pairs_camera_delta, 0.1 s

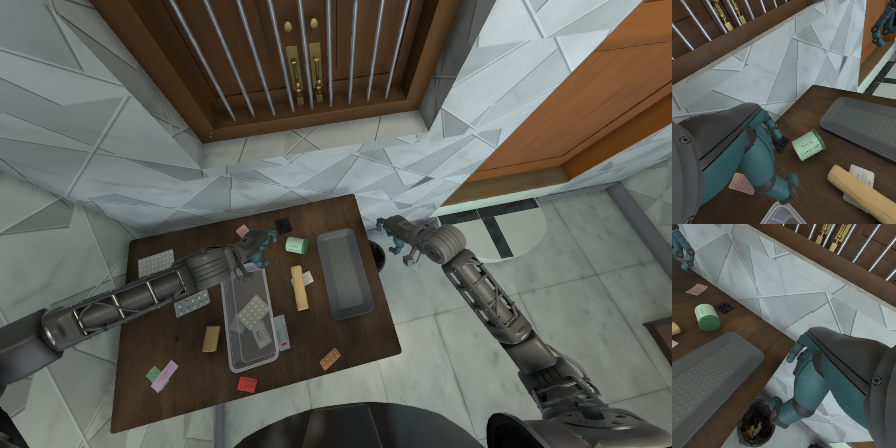R 157 50 723, -17 44 88, -44 -84 33, 40, tips 15 9 115, 15 84 116, 7 43 74, -10 40 66. L -206 86 710, 19 40 89, -25 90 -35, 39, tips 15 -9 115, 15 -84 117, 7 -43 74, -10 -40 66. Base. Head -6 69. Camera 1604, 0 -36 -93

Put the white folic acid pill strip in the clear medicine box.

R: position x=+0 y=+0 z=+0 rotation rx=+0.0 ry=+0.1 rz=+0.0 grip=+1 thumb thumb_x=+0 thumb_y=+0 thumb_z=+0 index index_x=+0 index_y=+0 index_z=+0 middle middle_x=+0 middle_y=+0 middle_z=+0 ring ring_x=+0 ring_y=+0 ring_z=+0 | L: position x=+0 y=+0 z=+0 rotation rx=+0.1 ry=-0.1 rz=-0.1 grip=-1 thumb thumb_x=-1 thumb_y=+0 thumb_z=+1 index index_x=+0 index_y=+0 index_z=+0 middle middle_x=+0 middle_y=+0 middle_z=+0 ring ring_x=+0 ring_y=+0 ring_z=+0 | base forward=-4 left=+37 turn_left=-3.6 | head pan=+0.0 tilt=-0.1
